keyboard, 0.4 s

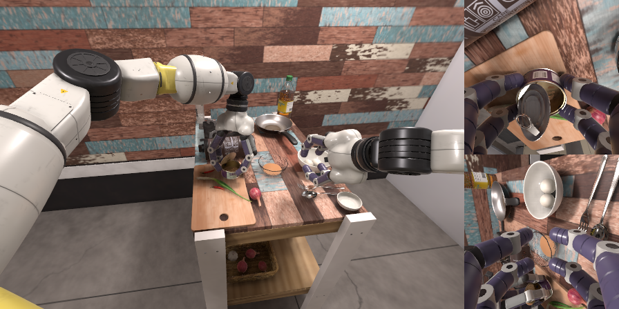R 293 447 598, -15 63 76, 12 78 -62, 26, tips 29 -26 234, 29 26 234, -29 25 234, -29 -26 234. L -4 551 695, -9 96 -26, 94 0 -33, 59, tips 29 42 234, 29 -43 234, -29 -43 234, -29 42 234. Camera 1456, 0 58 82, 100 0 0

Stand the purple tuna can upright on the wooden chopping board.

L> f5 x15
